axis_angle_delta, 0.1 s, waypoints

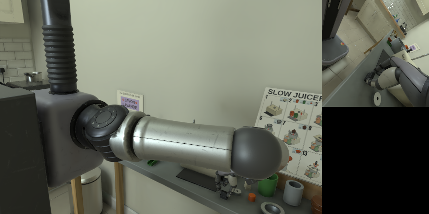R 399 -300 863, 0 0 -100, 2 100 0, 7, tips 13 24 105, 13 51 106, 5 37 62, -9 34 55. Base. Camera -231 -524 1331, 76 59 -28, 62 -78 2

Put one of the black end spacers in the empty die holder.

position: 0.0 0.0 0.1; rotation: -0.32 0.60 -0.74 0.7; gripper: 0.0; thumb: 0.2 1.6 -0.5; index: 0.2 -1.4 -0.5; middle: 0.0 0.0 -0.1; ring: 0.0 0.0 -0.1
base: 0.0 -0.1 0.0
